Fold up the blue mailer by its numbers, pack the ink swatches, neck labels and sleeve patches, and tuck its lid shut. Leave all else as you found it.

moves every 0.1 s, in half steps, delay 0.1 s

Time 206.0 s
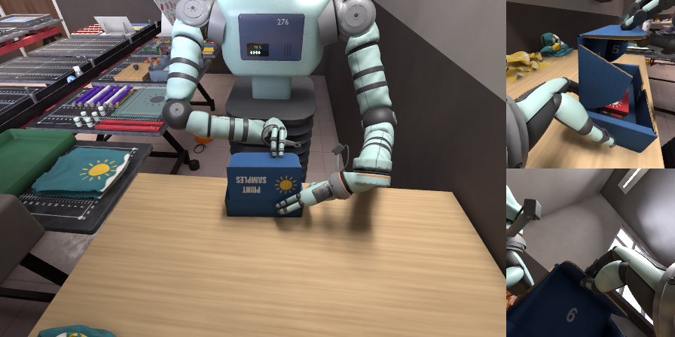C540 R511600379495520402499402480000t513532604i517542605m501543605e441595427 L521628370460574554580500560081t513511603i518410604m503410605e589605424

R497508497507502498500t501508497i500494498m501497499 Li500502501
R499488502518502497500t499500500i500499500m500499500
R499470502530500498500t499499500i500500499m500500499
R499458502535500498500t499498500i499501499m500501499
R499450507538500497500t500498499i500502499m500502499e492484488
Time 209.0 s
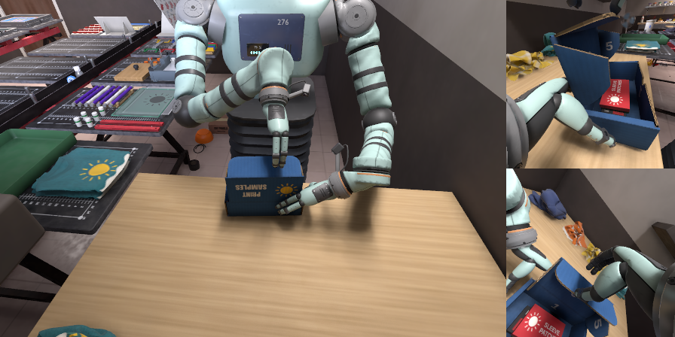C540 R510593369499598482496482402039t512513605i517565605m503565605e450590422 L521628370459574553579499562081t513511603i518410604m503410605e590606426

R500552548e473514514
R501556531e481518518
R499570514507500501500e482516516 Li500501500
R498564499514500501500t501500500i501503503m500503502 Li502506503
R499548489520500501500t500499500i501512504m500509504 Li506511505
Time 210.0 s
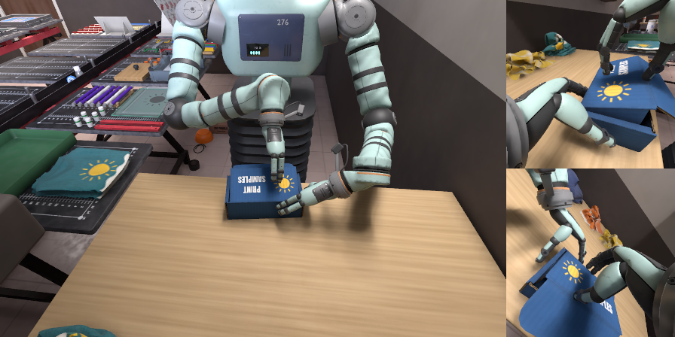C540 R510613380500600494496494400047t512508605i519570606m503565605e443594426 L521628370458574553578499563081t513511603i517411604m503410605e590606426

Li502504501
R500498503t501503499 Li500497499
Li499495499
Li499494498
Rt500499500 Li499496499
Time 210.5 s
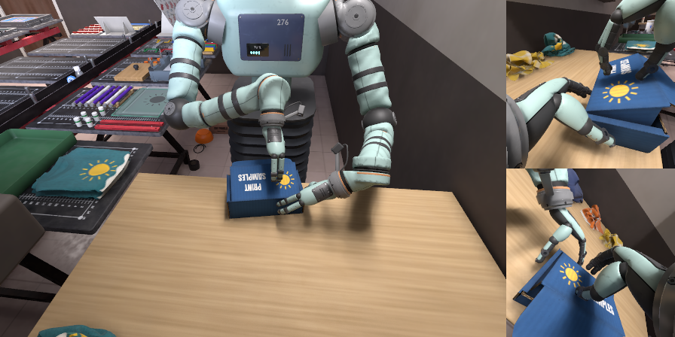C540 R511613380500600494496494400036t513516604i518565605m503565605e443594426 L521628371459574553578499562081t513511603i519415606m503410605e590606426

Li499497499
Rt500498501
Rt500497501
R500490497500496500500
R498474486497488500500t500497501
R499460476494484501500t500497500
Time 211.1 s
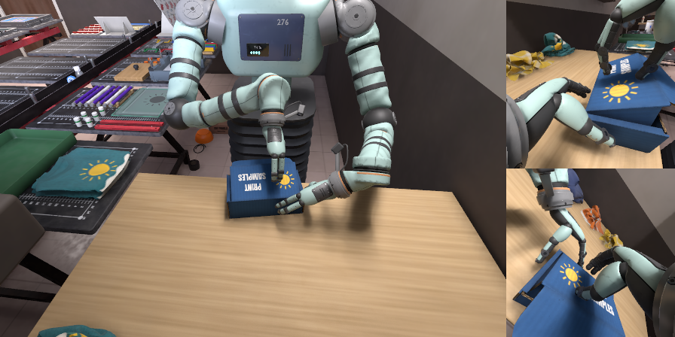C540 R511612380500600494498494400037t513516604i518565605m503565605e443594426 L521628371459574553579499562081t513511603i518410604m503410605e590606426

R499452469493488499500
R498444473490494500500t499494500i500504500m500504500e496468476
R499436492487498500500t500490500i500509500m500509500e501474480
R499438514488500498500t500491500i500510500m500510500e503488490
R497458536491500498500e503504503
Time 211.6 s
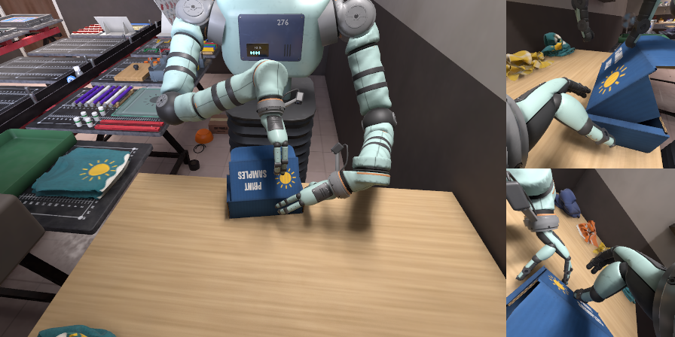C540 R511599373501599486506486401048t513509605i518569606m503569605e441586420 L521628370459574553579499562081t513511603i518410604m503410605e590606426

R496478540494500501500
R497490523
L499498502
R500498503
hold
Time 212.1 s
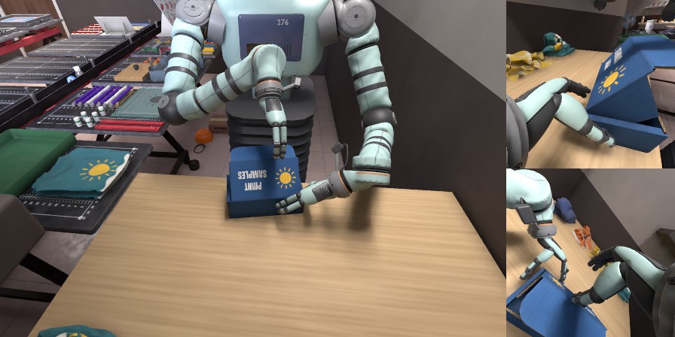C540 R510593379501598482506482402060t513503605i518576605m503576605e442587421 L521628371459574553579499562081t513511603i518410604m503410605e590606426

hold
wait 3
R497498503
hold
hold
R497506539513500500500t500498500i500502500m500502500e507516511 L501494508500494500500
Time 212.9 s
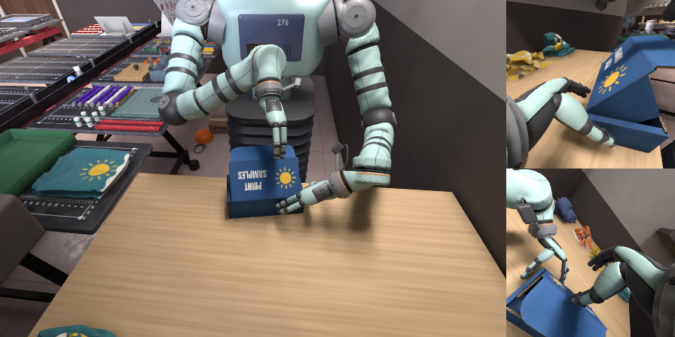C540 R510593379501598482506482402060t513503605i518576605m503576605e442588421 L521628370459574553579499562081t513511603i518410604m503410605e590606426

R499518568523500500500t500492500i500508500m500508500e505512509 L502492514500490500500
R500522554520500501500t500487499i500509500m500513500e497504503 L502490517498488499500
R497524526514502501500i500508500m500511500 L503492515498488499500
R498528512512500502500i500506499 L501494508500492500500
R499528504510500500500t500498499
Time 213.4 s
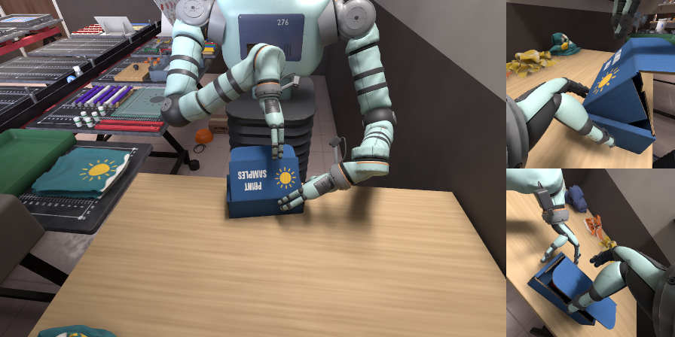C540 R510600390500600497506497400081t513491604i518587605m503588606e443590423 L522627373454575548572499569081t513511603i518410604m503410605e593608430

R497528500507500501500 L499498502
R498526499
R500520497501500498500
R499514494
R499514494494500501500
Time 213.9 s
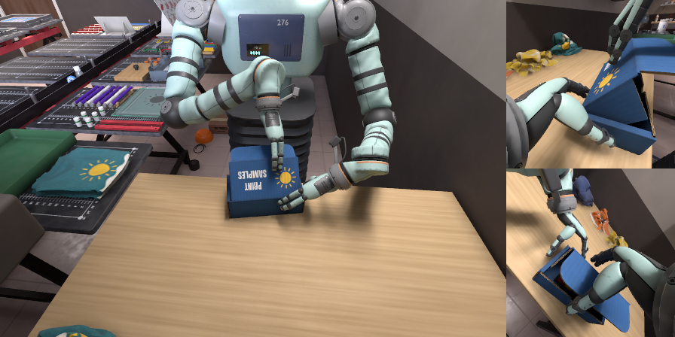C540 R510607389500600502506502400081t513490603i518589604m503589605e441593425 L522627373454574548572499570081t513511603i518410604m503410605e593608431

R499516494488500498500
R499518492486500499500e490512515
R500522487486500499500e492512514
R501520483484500497500e488500503
R499516476483500499500 Li500502501
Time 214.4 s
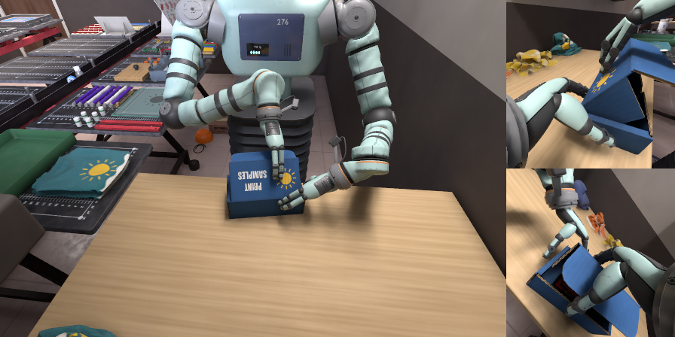C540 R510613386501600491506491401081t513489603i518589604m503589605e439595427 L522627373454574548572499570081t513511603i517409604m503410605e593608431

R500510472480500499500
R501504467477500500500
R501498467474500497500 Li501503501
R501492470474500497500t500502500
R501490470476500498500
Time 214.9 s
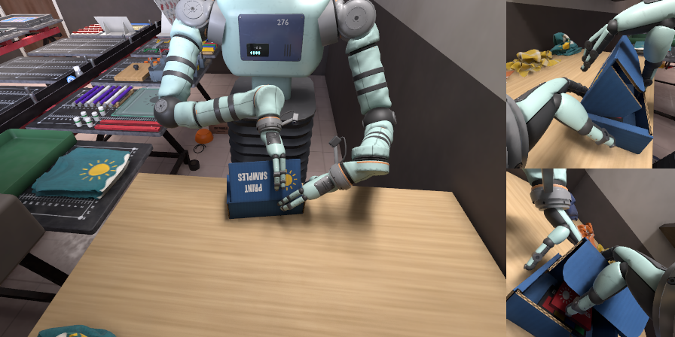C540 R511615376502595470506470405081t513489603i518589604m503589605e436592426 L522627373454574548572499570081t513511603i517409603m503410605e593608431

R501488470477500500500 Li502504502
R499492482486500499500t500502500 Li502505502
R498496499497500497500t500503501e495492496
R497500526513500500500t500504501e497502503 Li502505502
R496502550524500502500t500505502e503516512
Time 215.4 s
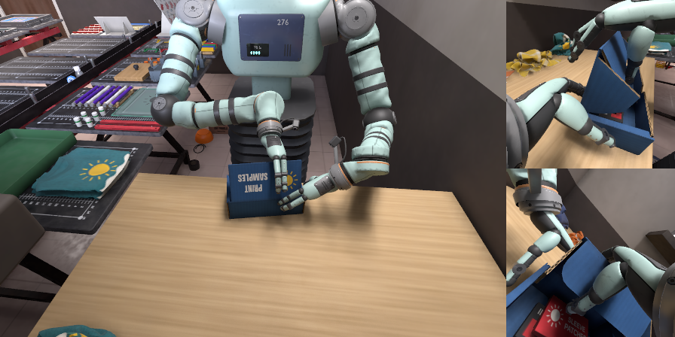C540 R511613372503592460505460409081t513491603i518589604m503589605e435590425 L522627373454574548572499570081t513511603i518411604m503410605e593608431

R496496559527500501500
R497482554524500502500t500503500
R497470549516500503500t500501499
R496460546507500501500t499504502i500495501m500498500 Li500501500
R498450537497500500500t499502501i500489501m500492500e518512507 Li499499500
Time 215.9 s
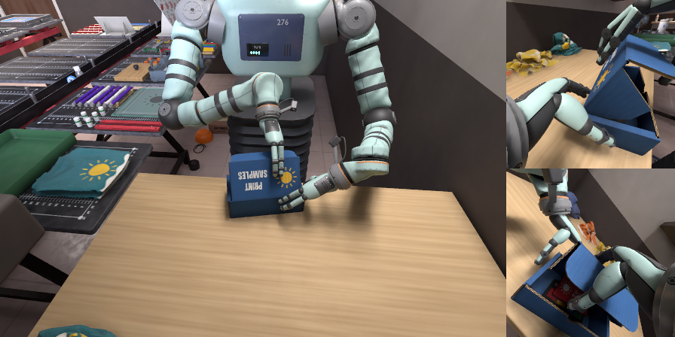C540 R510609386502598478506478403081t513495603i518589604m503589605e438596429 L522627373454574548572499570081t513511603i519414605m503410605e593608431

R500444526492500501500t500501501i500486501m500488500e518504499 Li499498499
R497456513490500500500t500498500i500489500m500488500 Li499497499
R499474504490500500500i500496500m500489500 Li500497499
R499482502490500500500i500496500m500495500
R499484502490500500500i500500499m500500499
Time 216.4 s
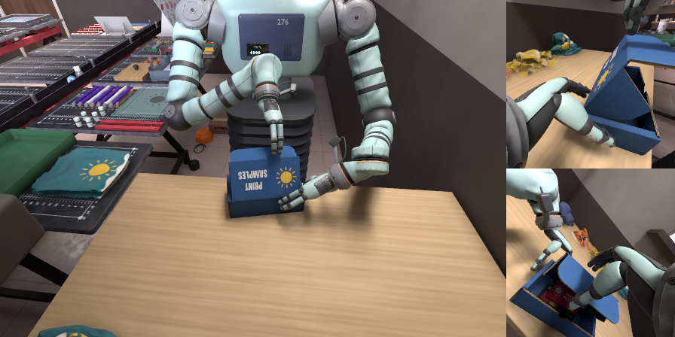C540 R510599390502596471506470405066t513495605i518573606m503573605e441598430 L522627373454574548572499569081t513511603i518411604m503410605e593608431

R499486502493500499500t500509502i500494500m500498500
R499490502496500499500t500502500i500499500
R500494503t500506499
R500496503t500507499i500501500
Rt500509499
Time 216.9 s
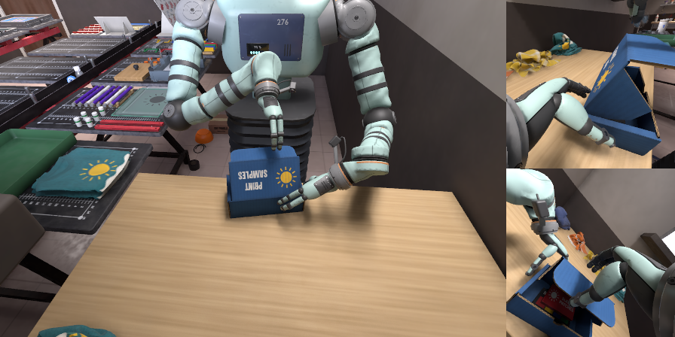C540 R510597390503594466506466406058t513500605i518570605m503571605e441597429 L522627373454574548572499569081t513511603i518410604m503410605e593608431

Rt500509501i500493500m500496500
R499498502t500501500i500501500m500500499
R500500497499498502500t500501500i500502500m500501500 L501496506500498500500e495508509
R498506496499494502500 L501496511499496502500e499510514
R496524505492496501500i500501500 Le502506510
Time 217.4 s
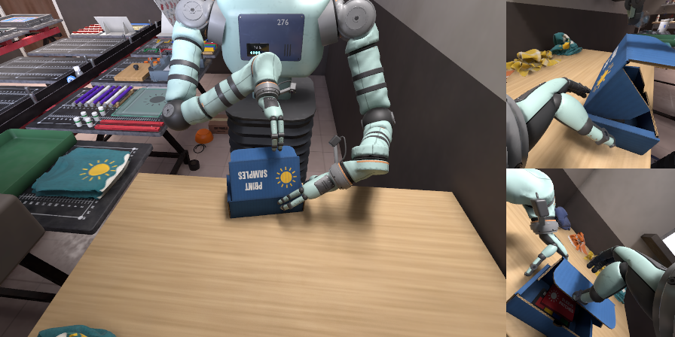C540 R510597389502594466507466406050t513508605i518570605m503570605e441597429 L522627374453574548571500570081t513511603i518410604m503410605e592609432

R497540513486498499500 L499498504500498500500
R497546513484500497500e469494506
R498540509486500499500e478492502
R498534499
R499530489500500500500
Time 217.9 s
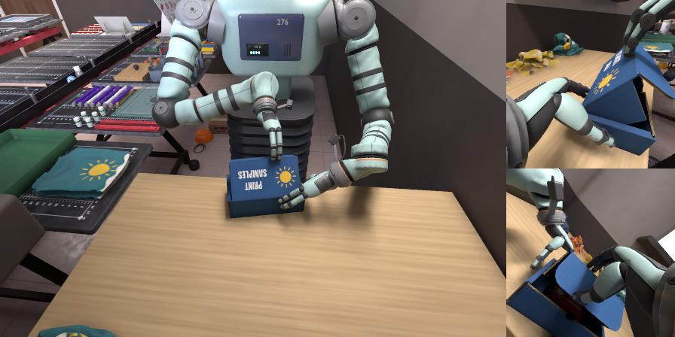C540 R510608390504589455508455411051t513508605i518571605m503571605e433595429 L522627375452574547570500571081t513511603i518410604m503410605e593609433

R502522478514500501500 Li499501500
R501516473529500503500e507484482 L500496503
R502510476532500502500e508482481
R502504481530500501500
R501502486527500501500t500504500i500498500m500498500
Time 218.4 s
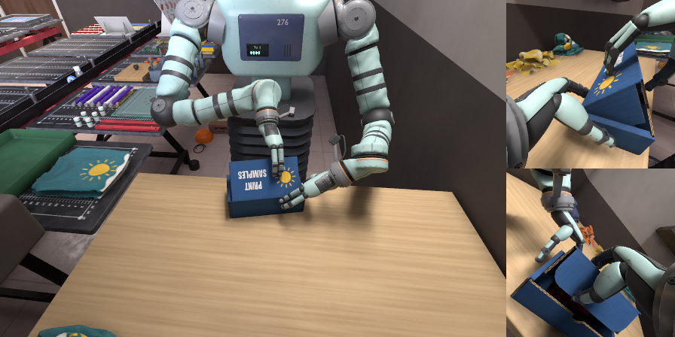C540 R510614385502596474508473404052t513506605i518571605m503571605e434592427 L522627374452574547570500571081t513511603i517412604m503410605e593609433

R500504487524500502500t500508500i500495500m500497500 Li501499500
R501502493514500501500
hold
R499500502i500498500 Li501500500
hold
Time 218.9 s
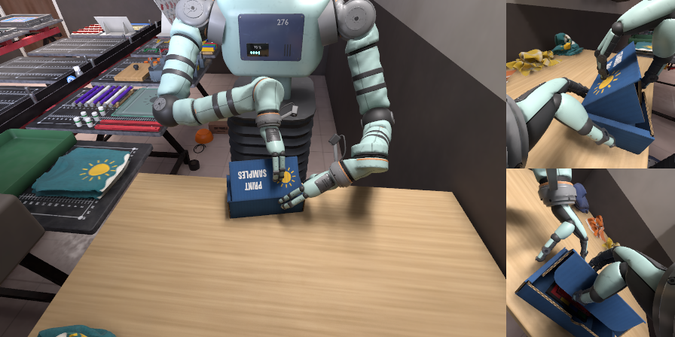C540 R511615383501599488509488401049t513508605i518568605m503569605e436591425 L522627375452574547570500571081t513511603i517410604m503410605e593609433

hold
R499504504t500504500i500499500m500500499 Li501501500
R498508506497500500500t500502500i499500500
R498512509494500501500i500501500m500501500
R498512512493500499500t500501500
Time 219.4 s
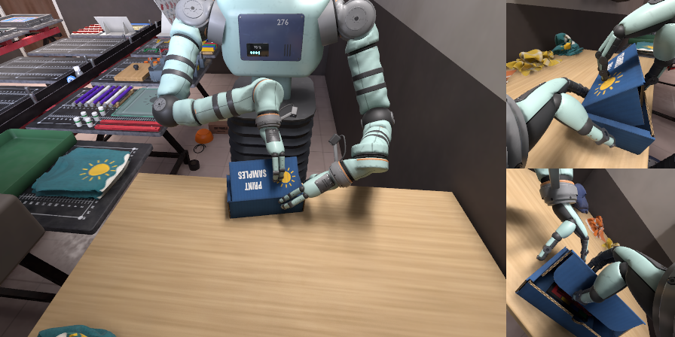C540 R511616383501599486509486401050t513507605i517569605m503569604e436591425 L522627374452574547570500571081t513511603i517412604m503410605e593609433

R497510513491500498500t500504500i500499500
R498510512491500498500t501508499i500496500m500498500
R498510512493500499500m500497500 Li502499500
R498510512
R503506512507500501500t500506500
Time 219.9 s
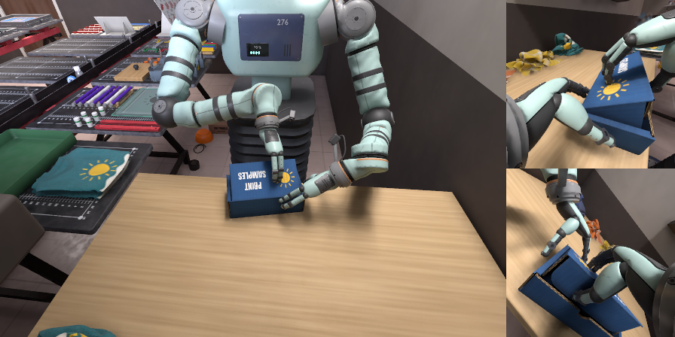C540 R510618385502598478508478403050t513508604i518570605m503572605e434593427 L522627375452574547570500571081t513511603i518411604m503410605e593609433

R504504514517500501500t500504500e511500496
R504504514522500502500 Li500500499
R501506511523500503500i500497500 Li499500500
R500508510524500502500t500504500i500497500m500496500
R498510512524500502500t500505500i500496500
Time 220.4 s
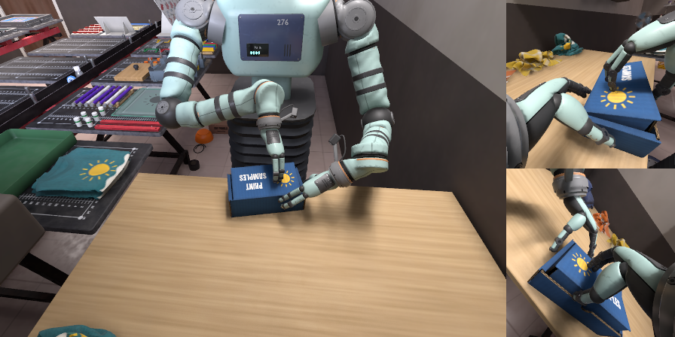C540 R511620388500600494508494401052t513508604i518571605m503573605e437594427 L522627375452574547570500571081t513511603i519412605m503410605e593610433

R498510509524500502500t500506500m500495500 Li499499500
R499510504524500502500t500498500i500501500m500499500 L502494501
L521478496497492495500
R499502504 L540464491493484489500
R499496504i500501500 L535470495495486491500
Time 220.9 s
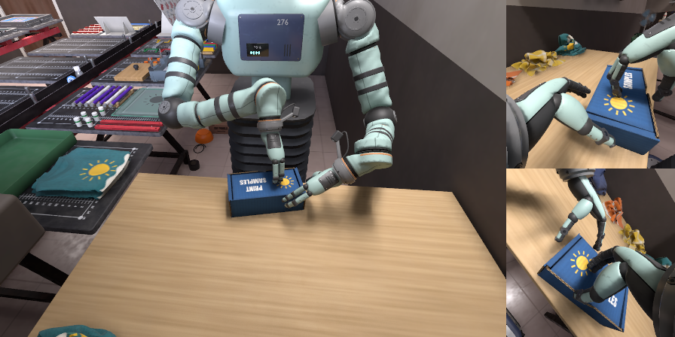C540 R511621389499599511508511401049t513509604i518570605m503570605e439593426 L525624374453577544567499574081t513511603i518411604m503410605e595609433

R499496504 L514486501
L500494503500498500500
L497496503
hold
hold
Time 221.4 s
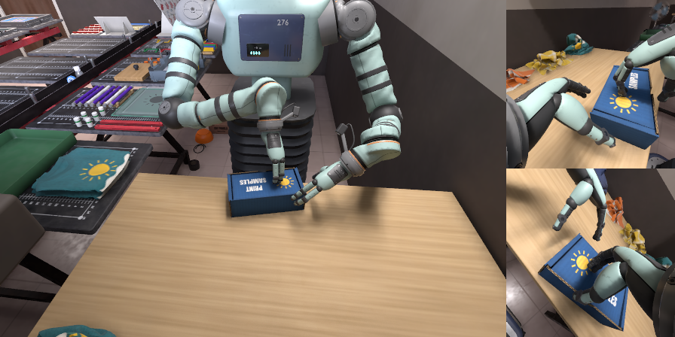C540 R511621390499599512508512401050t513508604i518571605m503571605e439594426 L529621373453578540563499577081t513511603i518411604m503410605e599608434

hold
R483476505496500499500 L517484508495490493500
R469456506490500500500t500497500i500502500m500503500 L534470515492480488500
R464450510488500498500t500492500i500508500m500508500 L541464520490478487500
R461450510487500497500t500487500i500513500m500513500 L541464520490478487500
R450454508483500499500t500484499i500515499m500516500 L541464520491476485500
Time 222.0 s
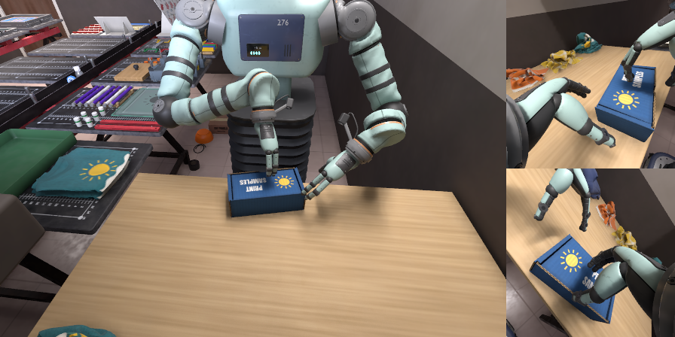C540 R506614390500600506508506401056t513505604i518574605m503574605e434592426 L535617375454583530553499585081t513511603i518411604m503410605e605607439

R435456507477500500500 L541466520491474485500e529490521
R430458508476500498500i500505499 L532470515493480487500
R431460509477500500500 L521478512495486491500
R445468507482500501500 L509488508
R462476506487500500500
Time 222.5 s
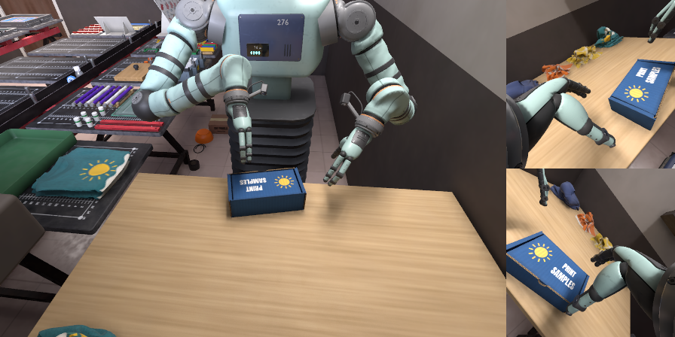C540 R489602391502599485509485401081t513490603i518589604m503589605e418589432 L545609379460590515535500594081t513511603i518411604m503410605e613604444

R479486504493500499500 L500498503500500500500
hold
hold
hold
L499496502
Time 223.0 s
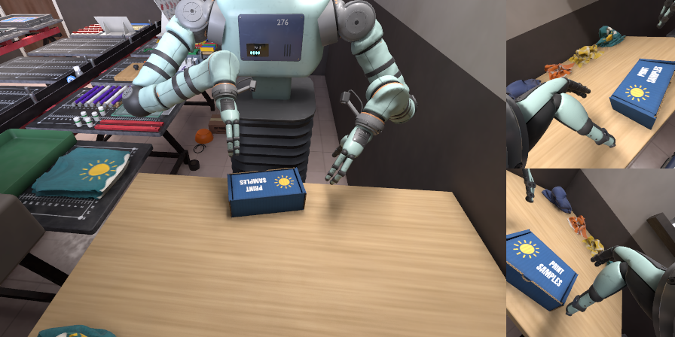C540 R484599392502598479509479403081t513490603i518589604m503590605e412588436 L545609379460591514534500594081t513511603i518411604m503410605e614604444

hold
hold
hold
hold
hold
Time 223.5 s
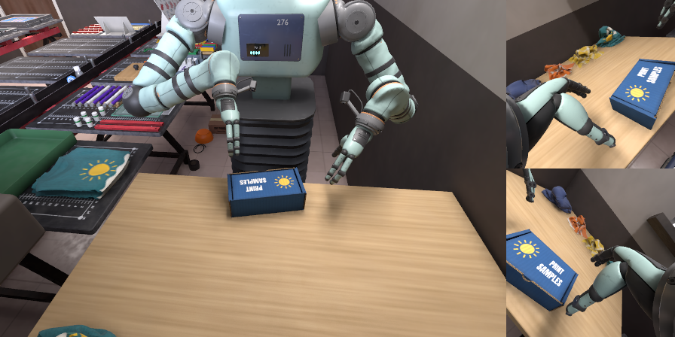C540 R484599392502598479509479403081t513490603i518589604m503590605e412588436 L545609379460591514534500594081t513511603i518411604m503410605e614604444

hold
hold
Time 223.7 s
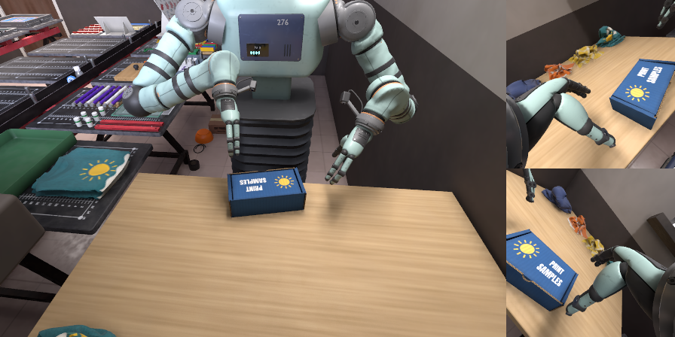C540 R484599392502598479509479403081t513490603i518589604m503590605e412588436 L545609379460591514534500594081t513511603i518411604m503410605e614604444

hold
hold
hold
hold
hold
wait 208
done
